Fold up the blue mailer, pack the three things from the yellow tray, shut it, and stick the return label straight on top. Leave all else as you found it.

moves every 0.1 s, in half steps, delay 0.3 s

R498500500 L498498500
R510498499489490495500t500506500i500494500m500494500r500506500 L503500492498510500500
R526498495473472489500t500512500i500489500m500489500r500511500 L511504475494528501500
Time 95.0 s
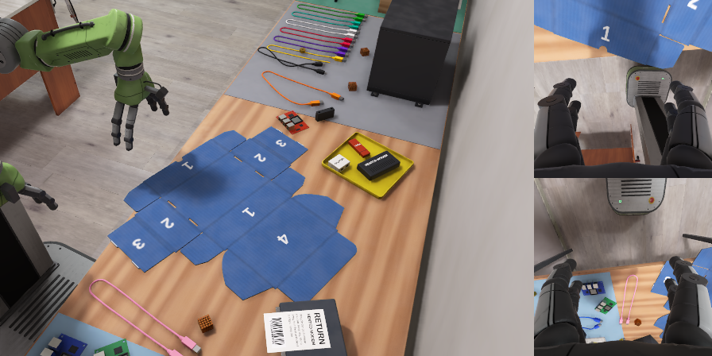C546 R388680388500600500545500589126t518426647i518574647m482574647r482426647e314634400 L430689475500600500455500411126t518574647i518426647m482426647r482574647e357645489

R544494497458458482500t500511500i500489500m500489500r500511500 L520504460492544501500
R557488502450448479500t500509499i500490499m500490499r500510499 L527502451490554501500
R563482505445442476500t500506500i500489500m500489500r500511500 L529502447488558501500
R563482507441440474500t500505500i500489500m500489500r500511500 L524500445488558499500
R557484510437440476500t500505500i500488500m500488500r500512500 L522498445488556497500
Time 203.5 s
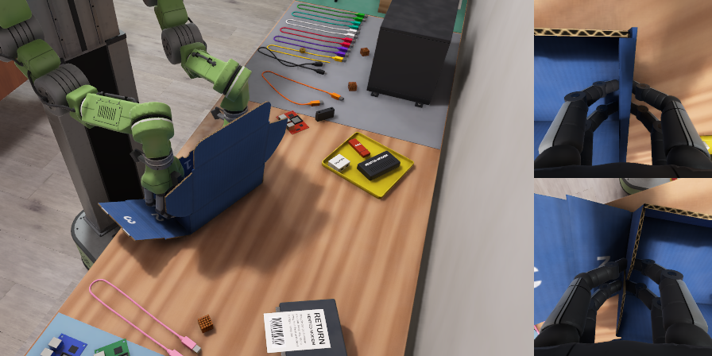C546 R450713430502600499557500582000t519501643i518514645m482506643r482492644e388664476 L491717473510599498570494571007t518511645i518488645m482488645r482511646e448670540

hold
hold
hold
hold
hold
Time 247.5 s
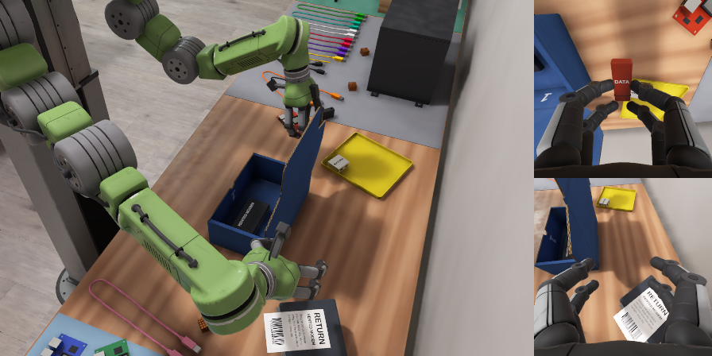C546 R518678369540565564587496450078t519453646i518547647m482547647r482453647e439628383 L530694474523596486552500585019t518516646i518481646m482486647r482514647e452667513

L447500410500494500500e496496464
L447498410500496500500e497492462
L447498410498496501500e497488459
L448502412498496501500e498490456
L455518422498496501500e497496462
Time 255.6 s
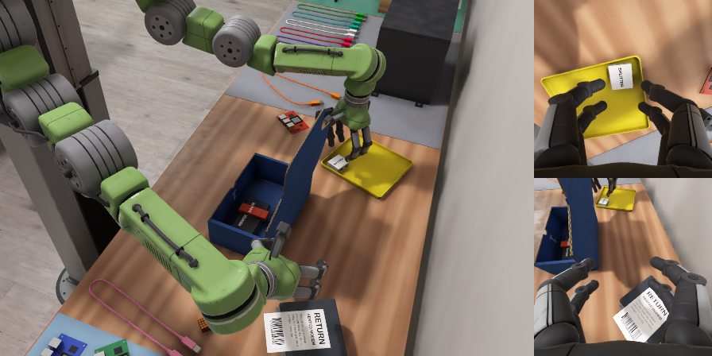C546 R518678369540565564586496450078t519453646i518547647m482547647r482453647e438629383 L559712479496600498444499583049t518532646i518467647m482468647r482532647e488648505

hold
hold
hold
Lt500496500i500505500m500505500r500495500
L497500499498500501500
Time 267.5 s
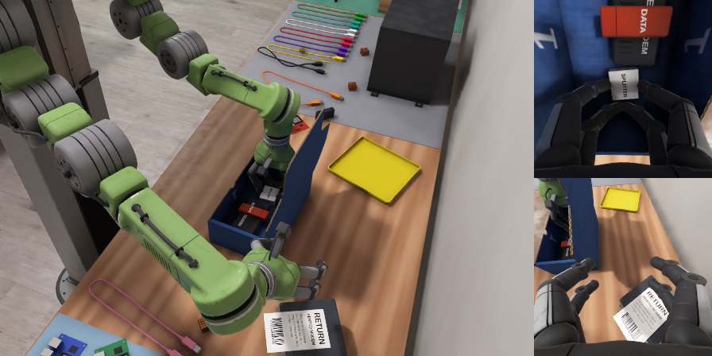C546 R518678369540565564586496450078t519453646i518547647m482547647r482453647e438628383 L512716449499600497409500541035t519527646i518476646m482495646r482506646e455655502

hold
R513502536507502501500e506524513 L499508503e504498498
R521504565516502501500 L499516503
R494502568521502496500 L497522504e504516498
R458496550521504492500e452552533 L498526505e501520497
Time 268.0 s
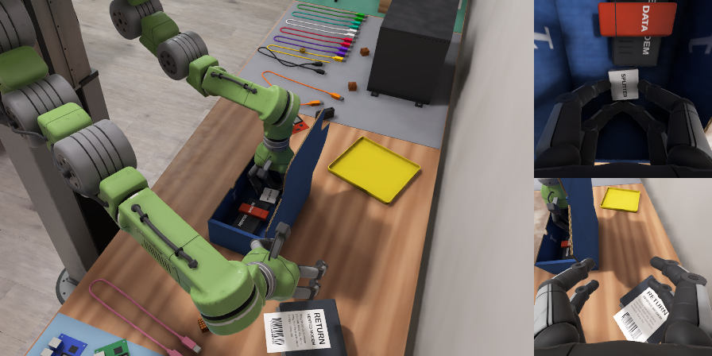C546 R519678371541564565586497449078t519453646i518547647m482547647r482453647e439630384 L512717449499600497409500541035t519527646i518476646m482495646r482506646e455656502

R438498542520504490500e439560535 L497522504
R441496538520502490500
R466498526
R490500512506500499500r500497500
R502500504
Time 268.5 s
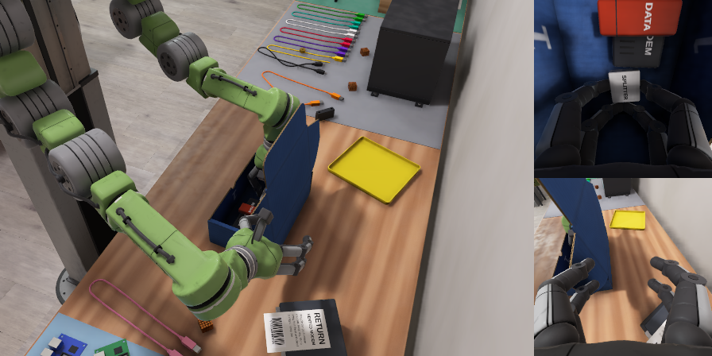C546 R512678383546551573585501447078t519453646i518547647m482547647r482455647e431640391 L512719449499600496409501541035t519527646i518477646m482495646r482506646e455657502

Rr500497500
hold
Rr500497500 L497522504
L497524504
Rt499498501 L496526506
L496530506
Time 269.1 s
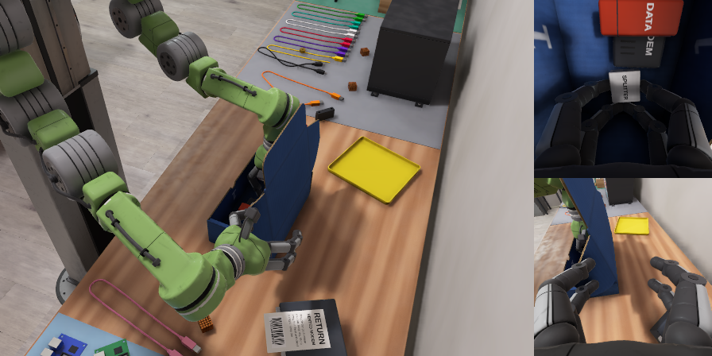C546 R509678386546547575585502447077t519454646i518547647m482547647r482454647e427643394 L512719449499600496409501541035t519528646i518477645m482495646r482506645e455657502

hold
hold
hold
R484504521503502483500t500500499i500498500m500498500r500501500
R467506541506504468500t501503500i500495500m500495500r500504500
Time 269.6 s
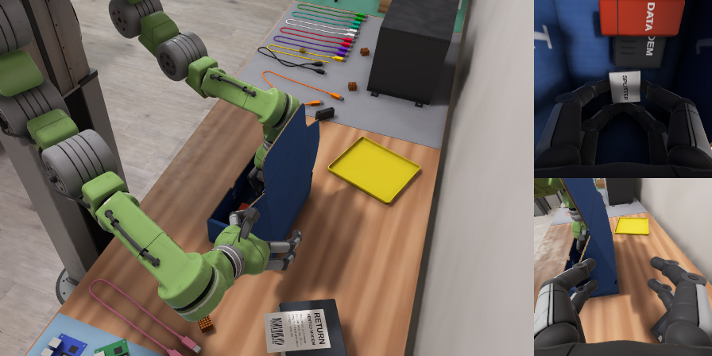C546 R509677386546547575585502447077t518454647i518547647m482547647r482453647e427643394 L512719449500600496409501541035t519528646i518477645m482496645r482506645e455657502

R469506558505502471500t501503500
R486502563505500482500t500504501i500495500m500495500r500505500
R510502560t500504500i500495500m500495500r500505500
R528502553502500499500t500504500i500495500m500495500r500505500
R537500539t500505500i500495500m500495500r500505500
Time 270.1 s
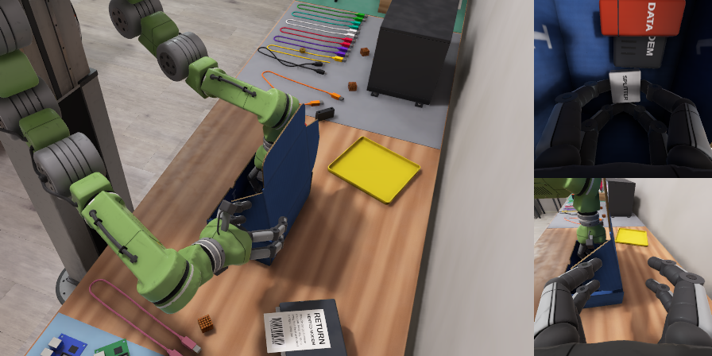C546 R503678394555535576583489445063t519463646i518543647m482543647r482456647e418651401 L512719449500600497409501541035t519528646i518477645m482496645r482506645e455657502

R536500527t500505500i500495500m500495500r500505500
R521500516t500505500i500495500m500495500r500505500
R507502510t500499500i500495500m500495500r500505500
R499502507i500495500m500495500r500505500
R498502505i500495500m500495500r500505500
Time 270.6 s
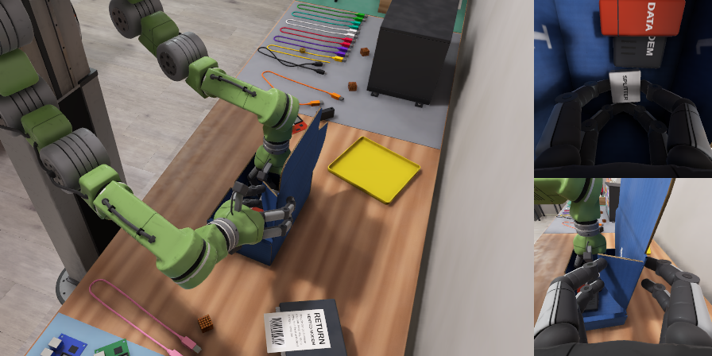C546 R510678404555534576583489445047t518472646i518535647m482535647r482463647e418654407 L512719449500600496409501541035t519528646i518478645m482496645r482506645e455657502

Ri500494500m500494500r500505500
R502500504499500498500i500494500m500494500r500506500
Ri500499500m500494500r500506500
Rm500494500r500506500
Rm500494499r500506499
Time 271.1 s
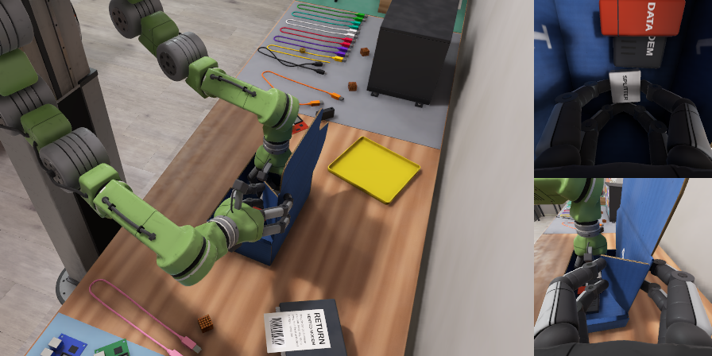C546 R509678405555533576583488445043t518469646i518529647m482527647r482471647e417655408 L512719449500600496409501541035t519528646i518477645m482496645r482506645e455657502

R504500503499500498500m500500499r500506499
Rr500505500
Rr500504500
Rt500506499i500489498m500489498r500508498
R504500503
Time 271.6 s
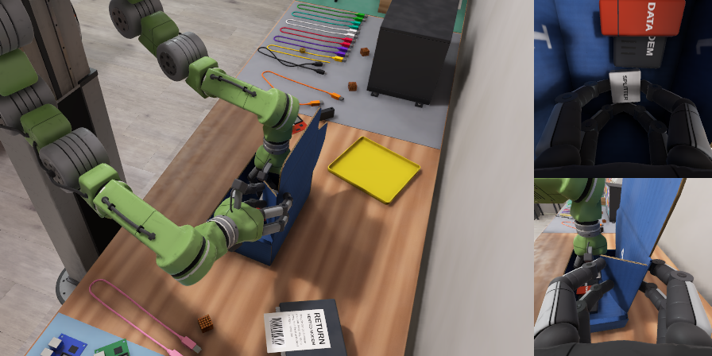C546 R509678405556533576583486445043t518469646i518529647m482525647r482478646e417655409 L512719449500600496409501541035t519528646i518477645m482496645r482506645e455657502

R504500503499502498500t500506499i500489497m500488497r500508497
Rt500506499i500491497m500489497r500509497
R502502504t500507499i500491498m500489497r500510497
Rt500507499i500491498m500489497r500511497
Rt500507498i500491497m500488496r500512496
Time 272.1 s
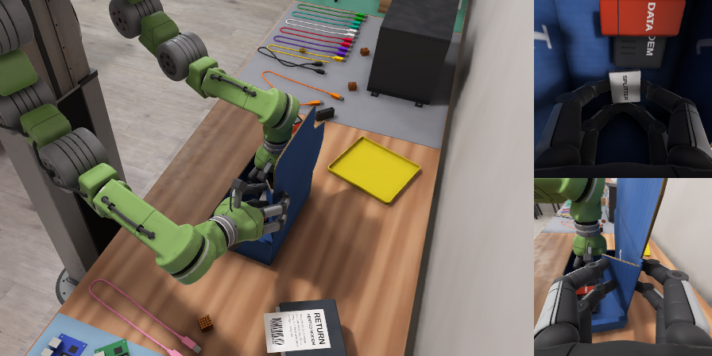C546 R509678406557533576582486445028t518475646i518520645m482518645r482483645e417655409 L512719449500600496409501541035t519528646i518478645m482496645r482506645e455657502

Rt500507498i500490497m500487496r500513496
Rt500507498i500490497m500486495r500513495
Ri500491497m500487495r500513495
Rt500504499i500493497m500487495r500514494
Rt500505498i500492496m500486494r500515493
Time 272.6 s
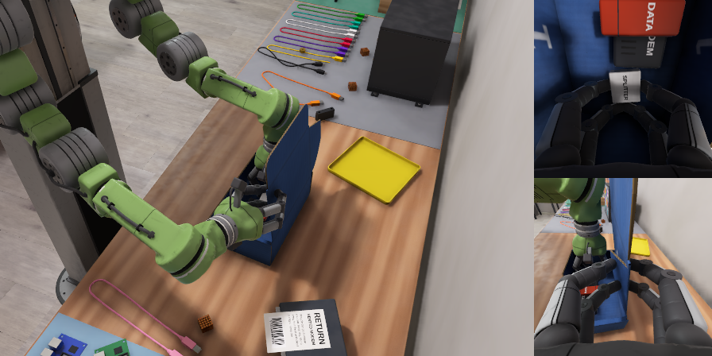C546 R509678406557533576582486445007t518485643i518509643m482509644r482491644e416656409 L512719449500600496409501541035t519528646i518478645m482496645r482506645e455657502

Rt500506498i500491496m500485493r500516492
Ri500490495m500484492r500517491
Rt500507497i500488494m500483491r500519491
Rm500481490r500520490
R504502498t500508496i500486493m500480490r500520489
R505504497t500509496i500485492m500479489r500522488
Rt500510495i500484491m500478488r500523487
Ri500483490m500478487r500524486
Rt500511495i500482490m500476487r500525486
Ri500481489m500475486r500526485
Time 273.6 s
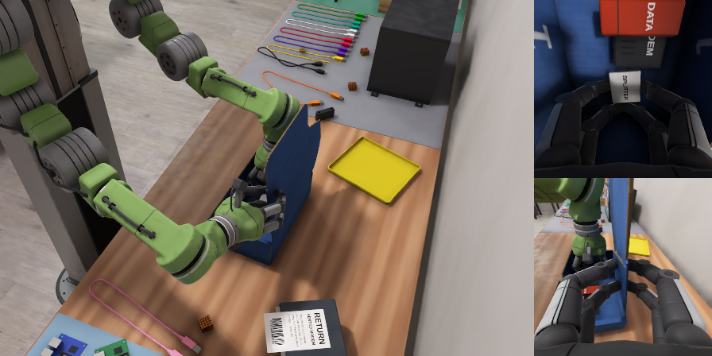C546 R510678406557533576582486445003t518488643i518507642m482508644r482491644e417656409 L512719449500600496409501541035t519528646i518477645m482496645r482506645e455657502

R503502501t500512494i500480488m500474485r500527484 L503502501500500500500
Rt500513494i500479488m500473484r500528483
Rt500514493i500478487m500473483r500529482
Ri500476486m500472482r500531481
Rt500514493i500475485m500471481r500532480
Rt500515492i500474484m500470480r500532479
Rt500516491i500474483m500469479r500533478
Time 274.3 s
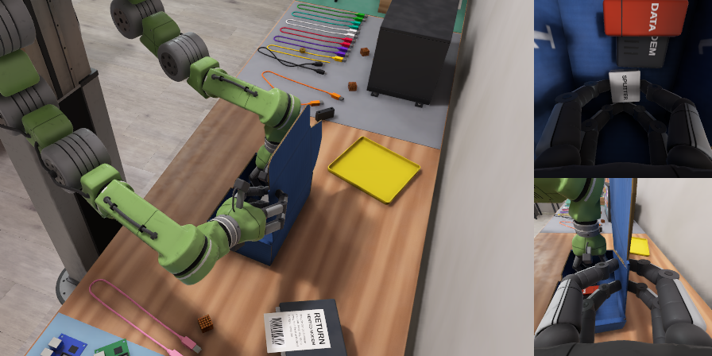C546 R510678406556533576582486445002t518489643i518507642m482508644r482492644e417655409 L513719448500600496409502541035t519528646i518477646m482496645r482506645e455657502

R499498503500500500500t500517491i500473482m500468478r500534477 L498500501500500500500m500517491r500483491
Rt500517490i500472481m500467477r500535475 Lt500486496m500516490
hold
L499500503m500515491r500484491
R499498503500500500500 L499498503
Lm500514491r500485491
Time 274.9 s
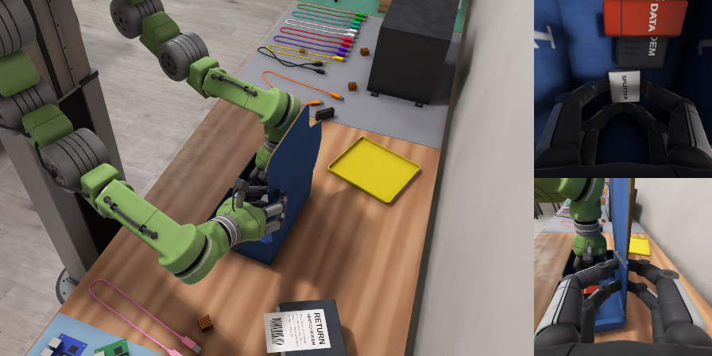C546 R510678406556533576583486445001t518489642i518507642m482507644r482492644e417655409 L513719448500600496409502541035t519528646i518477646m482496645r482506645e455657502

Lr500486492
Li500521493r500487492
Lm500513492
Rt500509496i500484492m500482490r500520490 Lt500493499i500511498m500504497r500496497
Rt500499500i500499500m500499500r500501500 L498500501t500499500i500500501m500494500r500505500
Ri500501500m500501500r500499500 Lt500501500i500499500m500493501r500507501
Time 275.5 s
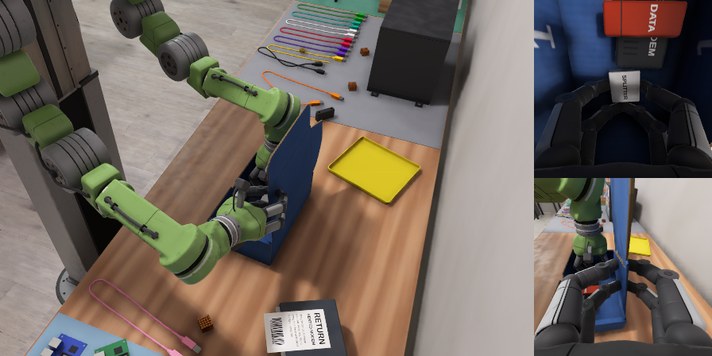C546 R510678406555534576583487446001t518489642i518507642m482507644r482492644e417655409 L513719448500600496409502541035t519528646i518477646m482495644r482506644e455657502

Rt500499500i500501500m500501500r500499500 Lt500501500i500498500m500493501r500507501
Rt500499500i500501500m500501500r500499500 Lt500502500m500496501
Rt500498500i500502500m500502500r500498500 Lt500503499i500498499
Rt500488502i500513502m500514501r500486501 Lt500508500i500492500m500488501r500512501
Rt500483503i500519502m500519501r500481501 Lt500513500i500486500m500476502r500523502
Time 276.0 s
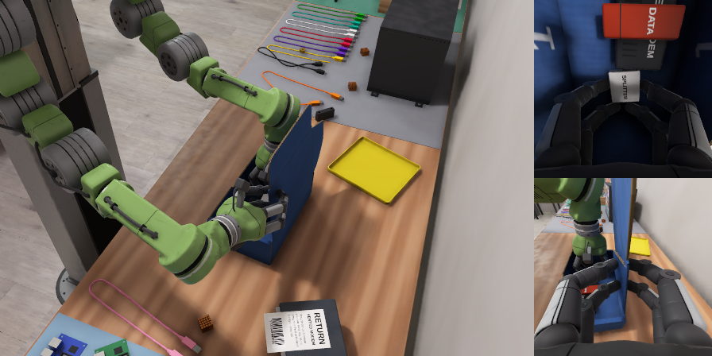C546 R510678406556533576583486445007t518487643i518509643m482510644r482489645e417655409 L513719448500600496409502541039t519530646i518474647m482488644r482513644e455657502

Rt500481503i500519502m500516501 Lt500517501i500482501m500471502r500528502
Rt500486502i500510501m500507501r500493501 Lt500516500i500484500m500475501r500528501
Rt500491501i500502501r500499501 Lt500508500i500491500r500524500
Ri500498500 Lt500502500r500518499
Rt500499500i500498500 Lt500498500r500512499
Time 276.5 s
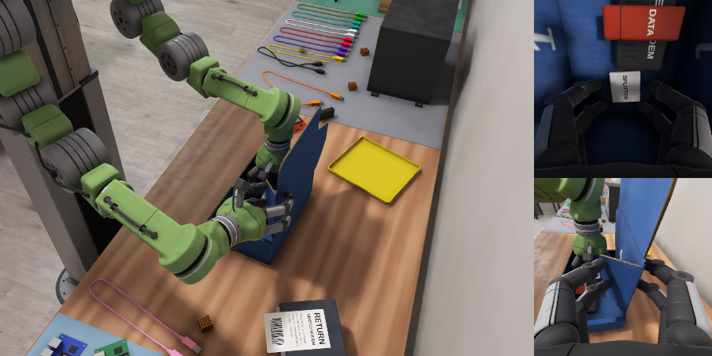C546 R510678406556533576583486445046t518467646i518529646m482528646r482472646e417655409 L513719448500600496409502541072t519547647i518459647m482463647r482535646e455656502

Rt500502500 Lt500496500
Rt500501499i500495499m500495499r500506498 Lt500496500r500502500
Rt500506499i500491498m500491498r500510498 Lr500499500
Rt500507499m500491498 L497502504r500497500
Ri500494499r500507499 L494506505501500502500r500495501
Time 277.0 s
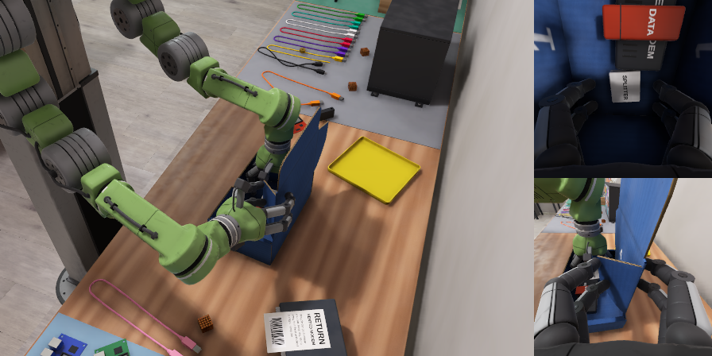C546 R510678406556533576583486445051t518462647i518528646m482528646r482472647e417655409 L513719448500600496409501541080t519549647i518453647m482453647r482555646e455656502

Rt500507499i500491498m500493499r500509498 L492502506m500501500r500494501
Rt500504501i500506502m500509502r500493501 L494492505r500494501
R490500489i500509502m500512503r500490502 L497486504m500503500r500494501
R476504465501500497500i500510502m500511502r500488502
R465504448499500498500i500504500m500503500r500495500
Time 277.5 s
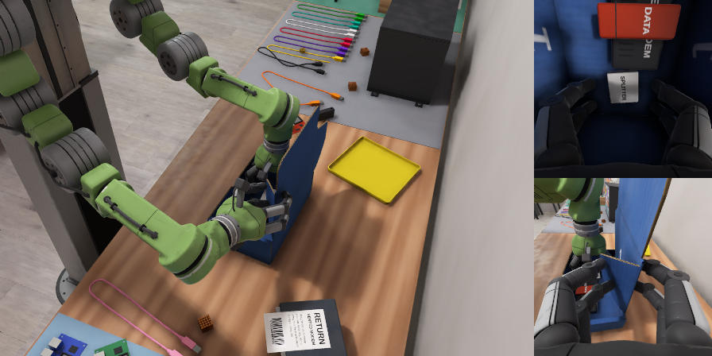C546 R510678406556533576583487445032t518472646i518520645m482519645r482481645e417655409 L512718449499600497409500541078t519547647i518453647m482452647r482550646e454656502

R459502444497498499500i500501500r500500499 L498498501
R457502454486486498500i500499500r500502500 L498476501
R459502471467466496500 L497440504
R460504486454452496500 L496412511
R462504495449446496500 L495402522498500501500
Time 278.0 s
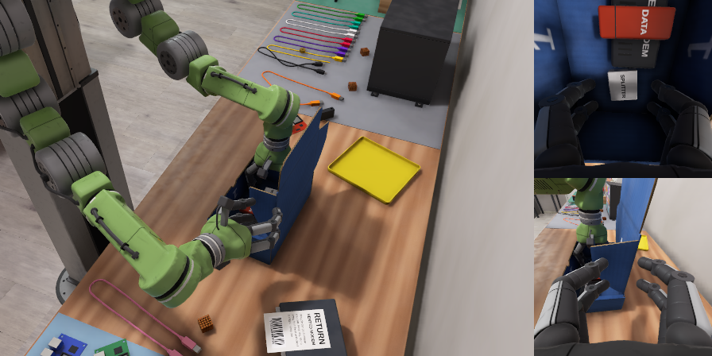C546 R502679394553535577584483449041t518472647i518529647m482528646r482471646e416653403 L512715449499600497409500541078t519547647i518453647m482453647r482547647e454655503

R462504499448444494500 L505406542491498504500e501470520
R462502499446444495500 L523420564481498507500e507494532
R464504504446444495500 L538436582474498506500
R469508513447444493500 L544446590470498508500e520502541
R472514525449444492500 L553454585463498512500e533498539
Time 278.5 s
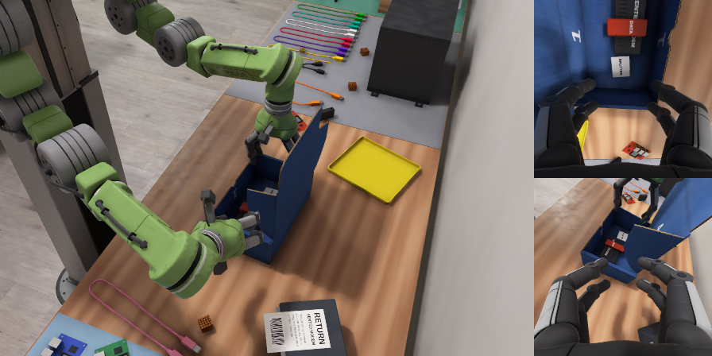C546 R491681390520567571594467504040t518472647i518528647m482528646r482472647e422642400 L513692457497599489409502541078t519547647i518453647m482453647r482547647e454648507

R477518534449444492500 L563462574457498512500
R480520537448444490500 L568470560453498514500
R479522539450444489500 L571476548450498516500
R481524543450446489500e461548566 L575482530451498513500
R485526550453448490500 L580486509459496511500
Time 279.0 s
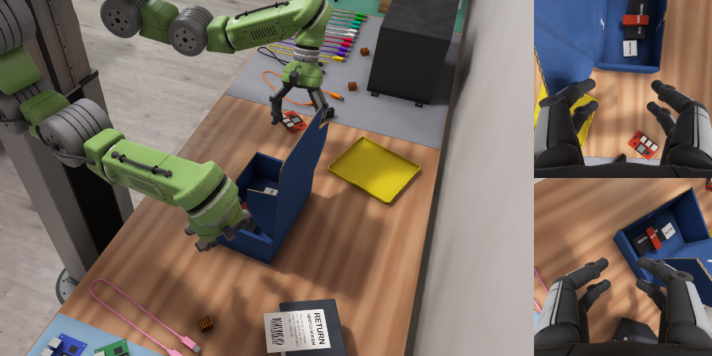C546 R484686395500591541578474557040t518472647i518528647m482528646r482472647e421640411 L526682475489591459408506538078t519547647i518453647m482453647r482547647e460647516

R501520564462458492500e469538554 L583490483470496508500e549492509
R522514581480478496500 L584492454481498503500
R535512590 L576498433489500501500
R542512593500500500500 L566496427492498497500
R545522582503500501500 L542500441494498496500
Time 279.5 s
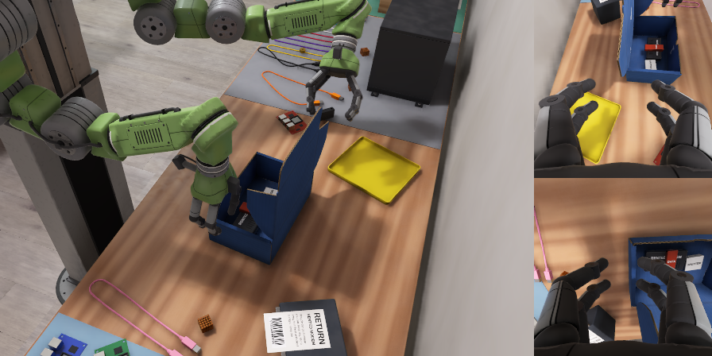C546 R482692408500600501543499590040t518472647i518528647m482528646r482472647e411652428 L548677477482568429406509533078t519547647i518453647m482453647r482547647e480642523

R548540565504500504500 L516498470
R545558540505500506500
R538572514506500508500
R526570498
R513560494503500501500
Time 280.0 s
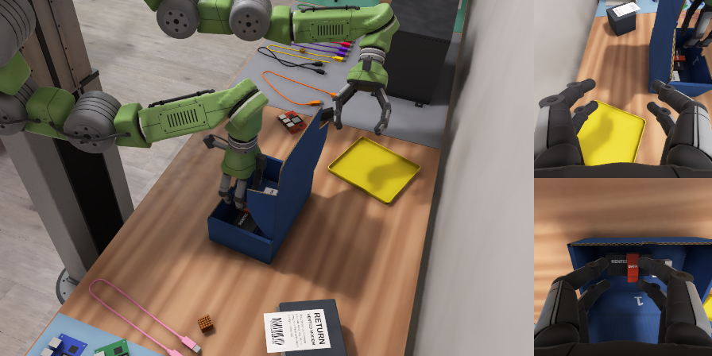C546 R494700429497600501542501591040t518472647i518528647m482528646r482472647e419653434 L561677464481564425406511533078t519547647i518453647m482453647r482547647e495637519

R501540493
R496518496
hold
hold
hold
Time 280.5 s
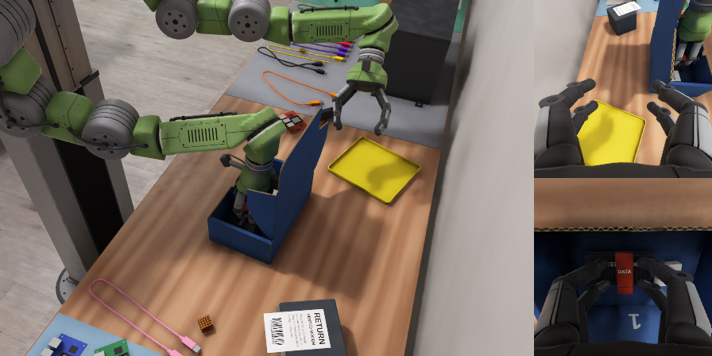C546 R500714430494600503542500591040t518472647i518528647m482528646r482473646e427657433 L560677464482564425406511533078t519547647i518453647m482453647r482547647e494637519

Rr500499501
Rm500500501
Rr500498501 L497498495
hold
hold
hold
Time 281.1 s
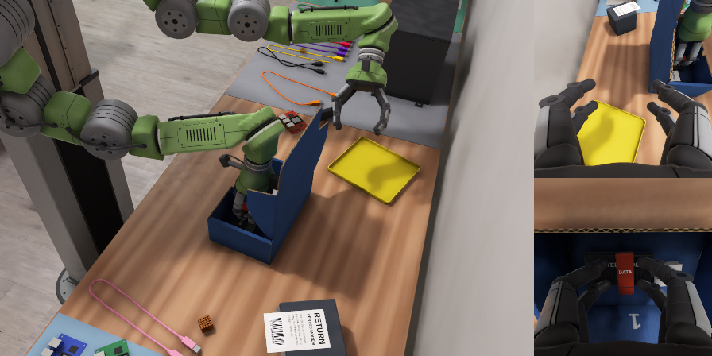C546 R500714430494600502542500591040t518472647i518528647m482528646r482473646e426658434 L560677464482564425406511533078t519547647i518453647m482453647r482547647e494637519

R495512498 L501506479502500508500
R495520498 L499510462502502517500
R494526496 L480506459495502516500
R494530496 L457502468487498511500
R494530496m500502501r500499501 L445502487484496508500
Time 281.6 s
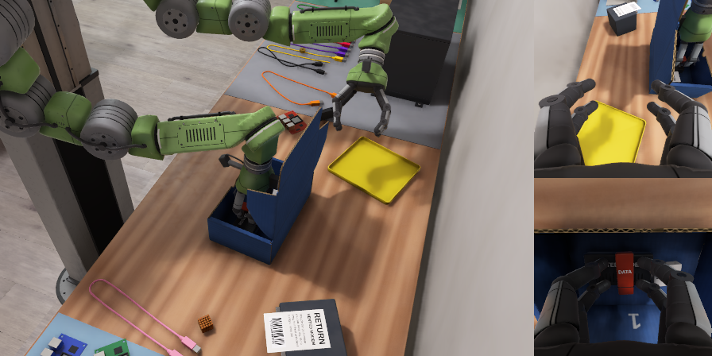C546 R500714430495600502542500591040t518472647i518528647m482527646r482472646e426658434 L560677462480564426406509533078t519547647i518453647m482453647r482547647e496636518

Rm500502502 L444500508483498506500
Rr500499502 L445502516483498506500r500501499
L451502513484498508500
Rm500503503 L468500507r500504499
Rr500500503 L489500501
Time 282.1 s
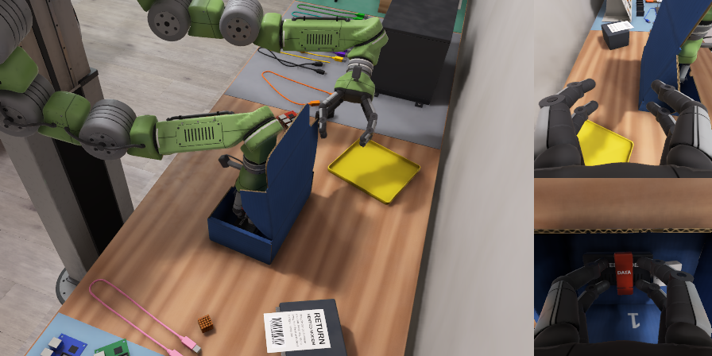C546 R500714430496600502542500591040t518472647i518528647m482527645r482471645e426658434 L549678457475554419405503531078t519547647i518453647m482453647r482545647e489641517

Rm500504503 Lt500504500r500504500
Lt500505500
Rm500505503 L496502497497500499500t500499500i500503500m500503500r500498500
L474506497484500495500t500496500i500505500m500505500r500495500
L450508494474500488500t500496500m500505500
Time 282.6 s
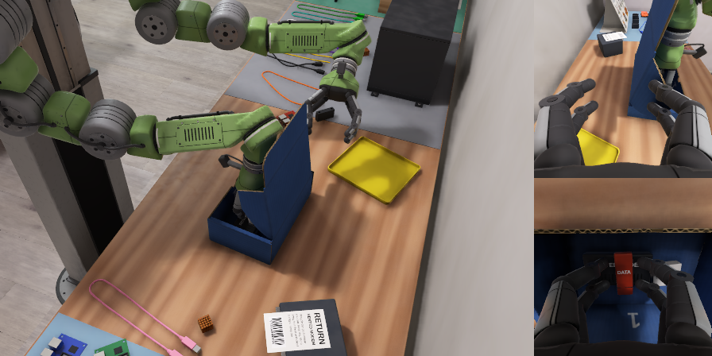C546 R500714430497600502542500591040t518472647i518528647m482527646r482471646e426658434 L542677460474547415405502530074t519543647i518453647m482453647r482547646e482645520

L444508481478500491500t500496500i500505500m500505500r500495500
Rm500506503r500500503 L447506466485500496500t500497501i500505500m500505500r500495500
Rm500507503 L463504452t500497501i500505500m500505500r500495500
L479502444499502503500t500497501i500505500m500505500r500495500
Rm500507502 L493500445t500496501i500505500m500505500r500495500
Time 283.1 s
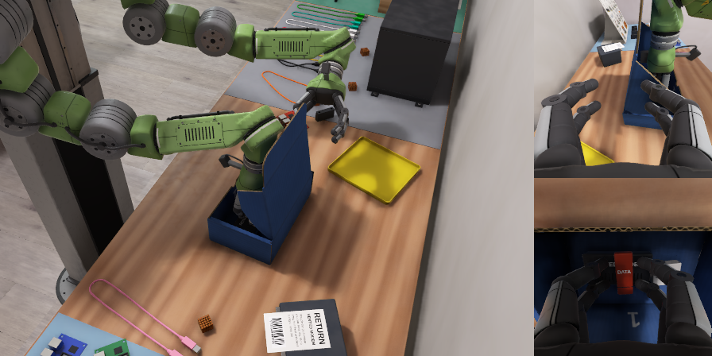C546 R500714430497600501542500591040t518472647i518528647m482526646r482472646e426658434 L534678459477536410405511529058t519531645i518458647m482458647r482542646e473651521

Rm500507502r500499502 L502502454t500496500i500505500m500505500r500495500
L503502474t500496500i500505500m500505500r500495500
L500502491t500502500i500505500m500505500r500495500
Rr500498502 L498502496499498498500i500505500m500505500r500495500
Rm500507502 Li500505500m500505500r500495500
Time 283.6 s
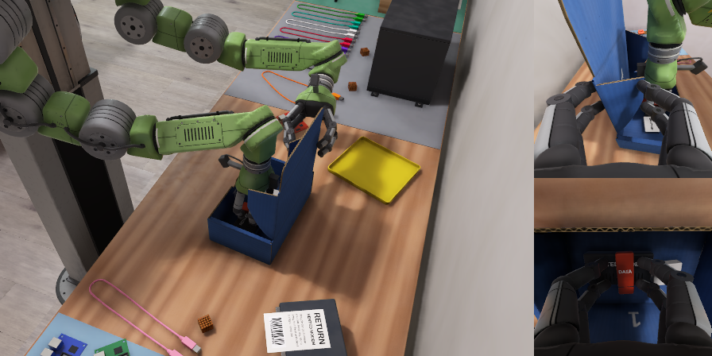C546 R500714430497600501542500591040t518472647i518528647m482527647r482473647e426658434 L529678446476534409405511530044t519525646i518465647m482466647r482535646e469654517

Rr500497502 Li500501500m500505500r500495500
Rm500507501r500497501 Li500499500m500505500r500495500
L500502496499500498500m500505500r500495500
Rm500508502 Lm500501500r500495500
Rr500497502 Lr500495500
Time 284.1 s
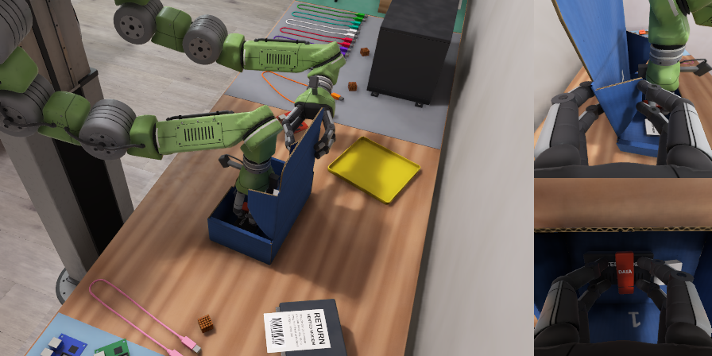C546 R500714430497600501542500591040t518472647i518528647m482527647r482473647e426658434 L528678446477533409405512529041t518527646i518470647m482473647r482528646e468654517

Lm500499500r500495500
Rr500496503 L502502495500500500500r500495500
Lr500495500
L500502496499500498500t500494499i500510498m500510498r500492498
Rm500508503 Lm500511497r500493497
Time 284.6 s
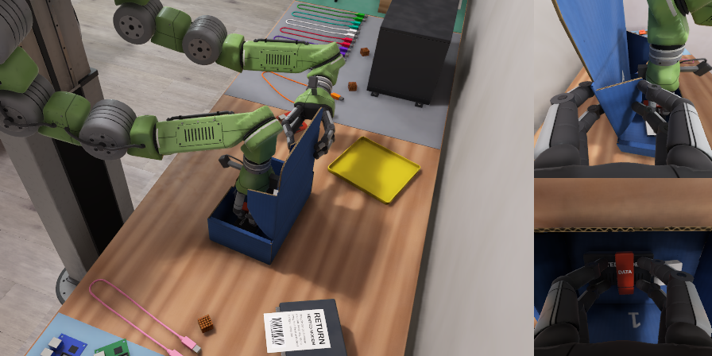C546 R500714430497600501542500591040t518472647i518528647m482528646r482473646e426658434 L528678445477533408405513529042t519527646i518469647m482474647r482520646e468654517

Lt500494499i500511498m500511497r500492497
Lt500494499i500509498m500511497r500490497
Rr500495503 Lt500494498i500509498m500511497r500490497
Rm500509503 Lt500493499i500509498m500512497r500489497
Lt500494498i500509497m500512496r500488496
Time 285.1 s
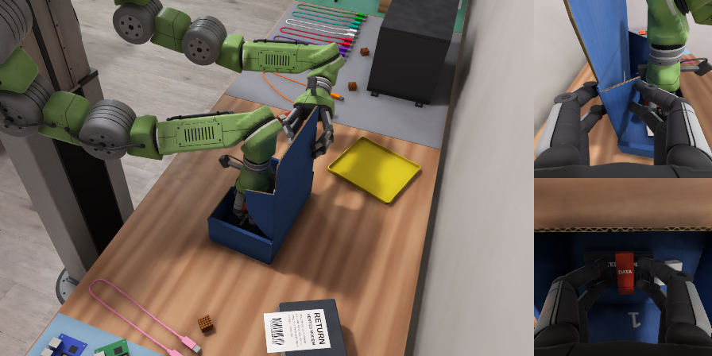C546 R500714430497600501542500591040t518472647i518528647m482528646r482473646e426658434 L528678445477533408405515529027t519521645i518478645m482480645r482515645e467655517

Rr500494503 Lt500494499i500509497m500512496r500488496
Rr500494502 L504502500t500494498i500509497m500513495r500487495
L507504501t500494498i500509497m500513495r500486494
Lt500495498i500509497m500514495r500485493
Rr500493503 Lt500494498i500510496m500515494r500483492
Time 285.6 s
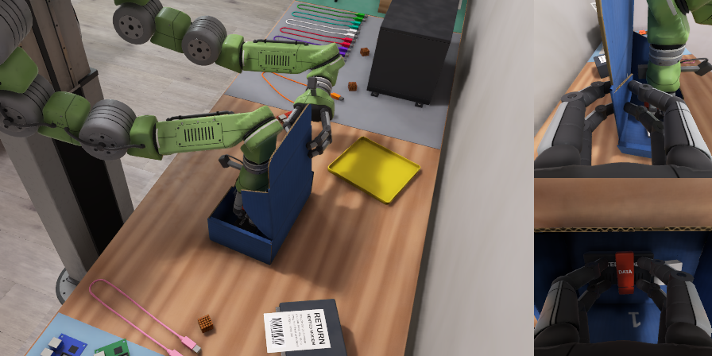C546 R500714430497600501542500591040t518472647i518528647m482528646r482473646e426658434 L528678445477533408405515529009t518512643i518488643m482488644r482508644e467655517

Lt500494498i500511495m500516493r500482491
Lt500493497i500512494m500517492r500481490
R491516500t500496500i500504500m500514503r500488503 Li500513494m500518491r500480490
R494478505504504507500t500490500i500510500m500521502r500481502 Lt500492496i500514493m500519490r500479488
R491438509i500509500m500522501r500479501 Lt500491496i500515493m500520490r500478488
R484402508500502500500m500507499r500492499 Lt500491496i500517492m500521489r500476487
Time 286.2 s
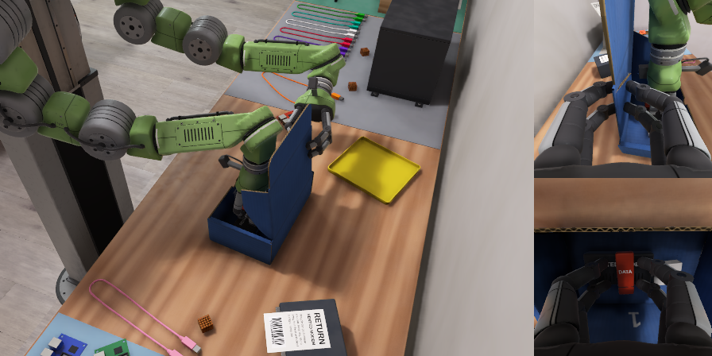C546 R500714430497600502542500591040t518472647i518528647m482528647r482473646e426658434 L528678445477533408405515529004t519510643i518490643m482490644r482507644e468654517

R463406498497502495500m500495498r500503498 Lt500490495i500518491m500522488r500475486
R438434470496500493500m500491499r500507499 Li500519490m500523487r500474485
R426464441496500493500m500493499 Lt500489494i500520489m500524486r500473484
R433482415r500503500 Lt500488494i500521489m500526486
R445488398502502499500e465508475 L496504500498500496500t500487493i500522488m500527485r500472483e502498499
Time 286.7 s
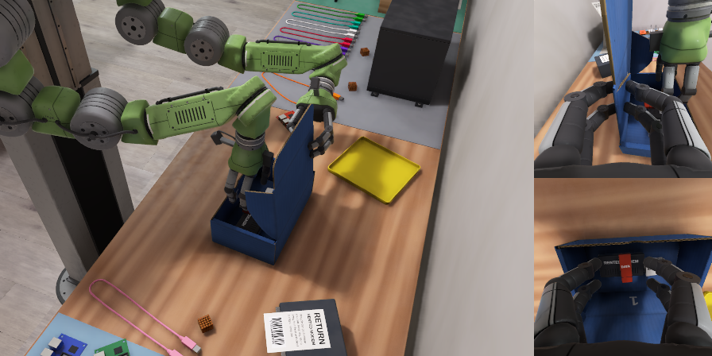C546 R495696430498600501544500590059t518462647i518537647m482543647r482458647e423651434 L529678445477533408405514529003t519509643i518490643m482490644r482507644e468654517

R449486393506502495500 L487506504494500487500t500486493i500523487m500528484r500471482
R455482400517502485500 L478508509489500478500m500529483r500470481
R463472416535504467500 L470512512488500470500t500485492i500525485m500529482r500469479
R475466432547510455500 L467516514485500465500i500526485m500530481r500468479
R485464443553516454500 L465520515481500462500t500484491i500527484m500531480r500467478
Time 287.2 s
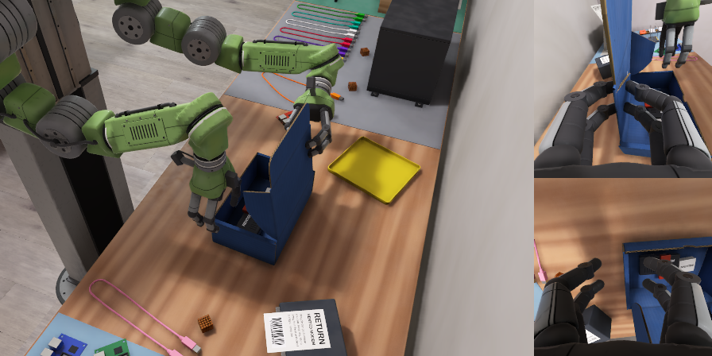C546 R480691407505600504544494590059t518462647i518537647m482538647r482462647e409653429 L528678446479531407406521528003t519509643i518490643m482490644r482507644e466655518

R498464456553526467500 L465524515480500461500t500483491i500528483m500532479r500466477
R518464478549538491500 L468526516480500461500t500483490i500529482m500533478r500465476
R532466497549548514500 L470530515480500461500t500482490i500530481m500534477r500464475
R538470508548550525500 L473530513480500463500
R539472512546550531500 L478530513481500467500
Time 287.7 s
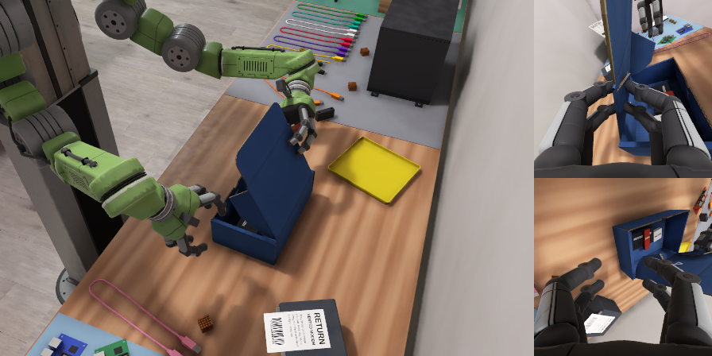C546 R477681392540582541547443567059t518462647i518537647m482538647r482462647e401652421 L520682449488522403419554523002t519508643i518490643m482490644r482507644e453662521

R539472512545550531500 L481526512486500471500
R539470512545552531500 L486520507489500479500
R538470513545552531500 L491512504492500488500
R538470513544550530500
R535474512543546528500
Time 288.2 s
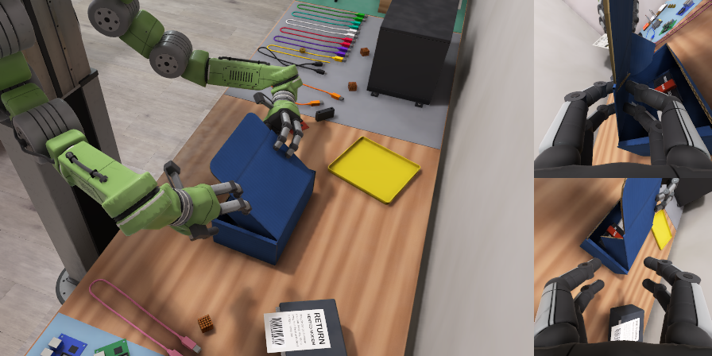C546 R489673395545570556583444504059t518462647i518537647m482538647r482462647e407641414 L514688452493510401440579513002t519508643i518490643m482490644r482506644e443669523

R527480509536538522500
R512488505519522511500
hold
hold
hold
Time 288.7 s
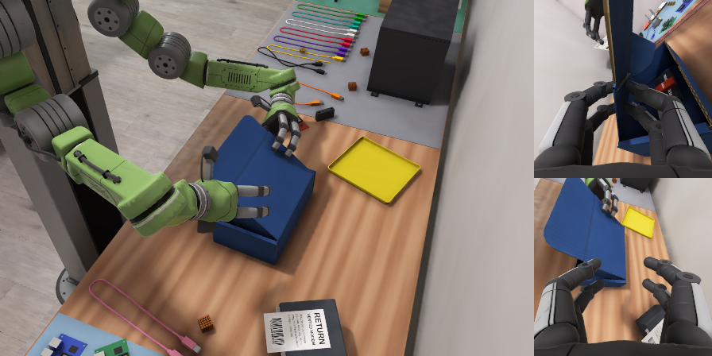C546 R497666397551561560586469459059t518462647i518537647m482538647r482462647e410639413 L513689452493509401442581511002t519508643i518490643m482490644r482506644e442669523

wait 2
R496500502
hold
R497498504
Re509548491
hold
